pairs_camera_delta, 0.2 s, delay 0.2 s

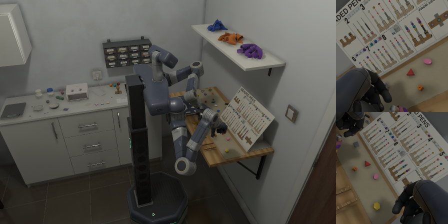R 295 139 1550, 0 82 57, 70 -41 59, 13, tips 17 27 106, 18 66 108, 6 43 74, -10 40 66, -21 39 59. L 252 49 1760, 0 82 57, -91 23 -33, 12, tips 17 -28 107, 17 -66 108, 6 -43 75, -10 -40 66, -21 -39 59. Base. Camera 2062, 0 -82 -57

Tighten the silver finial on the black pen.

R: position x=+0 y=+0 z=+0 index index_x=+0 index_y=+0 index_z=+0 middle middle_x=+0 middle_y=+0 middle_z=+0 ring ring_x=+0 ring_y=+0 ring_z=+0 little little_x=+0 little_y=+0 little_z=+0 | L: position x=+1 y=+13 z=+10 rotation rx=+0.0 ry=+0.1 rz=+0.0 grip=+1 thumb thumb_x=+0 thumb_y=+0 thumb_z=+0 index index_x=+0 index_y=+0 index_z=+0 middle middle_x=+0 middle_y=+0 middle_z=+0 ring ring_x=+0 ring_y=+0 ring_z=-1 little little_x=+0 little_y=+0 little_z=+0
